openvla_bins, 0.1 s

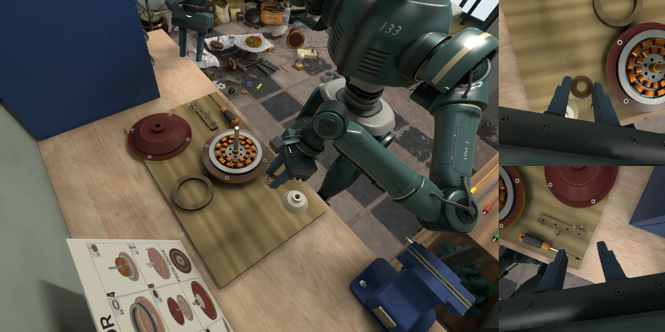R -180 -343 800, -19 80 57, -94 -32 14, 44. L 59 29 642, -47 56 68, -19 -82 55, 31. Base. Camera 667, 8 -57 -82

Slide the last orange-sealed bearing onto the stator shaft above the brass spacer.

128 128 128 128 128 128 102 120 111 128 128 130 131 49 128 128 128
